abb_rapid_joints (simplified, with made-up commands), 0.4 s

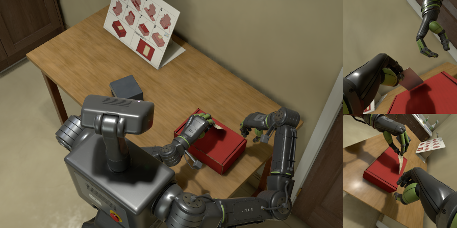R joints 58 33 -42 78 88 -89 -55, 526 -164 156, 0 1 -100, 4 100 1, 25, tips 14 27 124, 21 67 125, 4 67 125, -12 68 122, -27 70 109. L joints 15 10 -58 116 120 64 -116, 477 -15 166, 82 -4 -58, -58 3 -82, 0, tips 15 -42 123, 21 -52 125, 3 -52 125, -13 -49 121, -28 -51 109. Torso joints 434. Base. Camera -356 -499 1497, 47 38 -80, 62 -79 -1
T_ROB_R: MoveAbsJ [58.3,33.4,-41.8,78.3,88.2,-89.3,-54.9], v10, fine, tool0;
T_ROB_R: g_MoveTo 24.7;
T_ROB_R: Set_thumb [14.4,27.1,124.5];
T_ROB_R: Set_index [21.0,66.6,124.9];
T_ROB_R: Set_middle [4.1,67.1,125.4];
T_ROB_R: Set_ring [-12.4,67.5,121.5];
T_ROB_R: Set_little [-27.0,69.6,109.1];
T_ROB_L: MoveAbsJ [15.2,9.9,-57.5,115.6,120.4,63.6,-116.2], v10, fine, tool0;
T_ROB_L: g_MoveTo 0.0;
T_ROB_L: Set_thumb [15.1,-41.7,123.3];
T_ROB_L: Set_index [21.3,-52.5,124.7];
T_ROB_L: Set_middle [3.4,-51.9,124.7];
T_ROB_L: Set_ring [-12.6,-48.9,120.9];
T_ROB_L: Set_little [-27.6,-50.5,109.4];
Set_torso [434.1];
Set_base [0.0,0.0,0.0];

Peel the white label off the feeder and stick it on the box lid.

T_ROB_R: MoveAbsJ [57.5,27.2,-44.8,81.0,83.5,-85.6,-48.2], v200, fine, tool0;
T_ROB_R: g_MoveTo 25.0;
T_ROB_R: Set_thumb [14.5,26.9,124.5];
T_ROB_R: Set_index [21.0,66.8,125.0];
T_ROB_R: Set_middle [4.1,67.2,125.4];
T_ROB_R: Set_little [-27.1,69.8,109.1];
T_ROB_L: MoveAbsJ [11.9,11.4,-59.2,114.4,115.6,62.6,-111.4], v80, fine, tool0;
T_ROB_L: Set_thumb [17.1,-53.1,119.2];
T_ROB_L: Set_index [20.4,-43.7,120.8];
T_ROB_L: Set_middle [4.1,-46.5,121.5];
T_ROB_L: Set_ring [-12.6,-48.8,120.9];
